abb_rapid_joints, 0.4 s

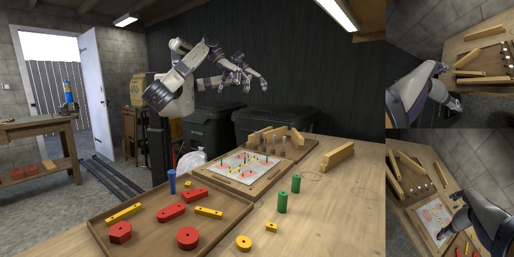R joints 77 72 -35 124 82 -103 44, 439 -326 335, 0 0 -100, 100 0 0, 96, tips 15 -12 123, 23 105 125, 6 106 125, -10 40 67, -21 39 61. L joints 97 26 -68 107 66 -104 74, 528 46 314, 0 0 -100, -100 0 0, 96, tips 15 12 123, 21 -106 124, 4 -106 125, -13 -107 122, -28 -104 102. Torso joints 692. Base. Camera 533 -1194 384, -30 92 -24, 95 30 -4
T_ROB_R: MoveAbsJ [77.1,72.1,-35.0,124.2,82.1,-102.9,44.3], vmax, fine, tool0;
T_ROB_R: g_MoveTo 96.0;
T_ROB_R: Set_thumb [15.1,-11.8,123.2];
T_ROB_R: Set_index [23.3,104.8,124.5];
T_ROB_R: Set_middle [6.1,105.9,125.3];
T_ROB_R: Set_ring [-9.9,39.8,66.8];
T_ROB_R: Set_little [-21.4,38.8,61.0];
T_ROB_L: MoveAbsJ [97.0,25.6,-68.3,107.3,65.9,-104.4,73.5], vmax, fine, tool0;
T_ROB_L: g_MoveTo 96.0;
T_ROB_L: Set_thumb [15.0,12.0,123.1];
T_ROB_L: Set_index [21.1,-105.6,124.2];
T_ROB_L: Set_middle [4.0,-106.2,125.3];
T_ROB_L: Set_ring [-12.6,-106.9,121.5];
T_ROB_L: Set_little [-28.2,-104.4,102.2];
Set_torso [692.0];
Set_base [0.0,0.0,0.0];

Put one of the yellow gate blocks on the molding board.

T_ROB_R: MoveAbsJ [67.6,85.8,-34.0,127.3,85.0,-89.5,39.6], vmax, fine, tool0;
T_ROB_R: g_MoveTo 61.6;
T_ROB_R: Set_thumb [15.3,9.7,124.4];
T_ROB_R: Set_index [24.2,82.0,125.7];
T_ROB_R: Set_middle [6.1,84.2,125.3];
T_ROB_R: Set_ring [-10.2,40.0,66.0];
T_ROB_R: Set_little [-20.7,38.6,59.5];
T_ROB_L: MoveAbsJ [97.0,25.6,-68.3,107.5,66.0,-104.5,73.6], vmax, fine, tool0;
Set_base [-0.1,0.2,0.0];
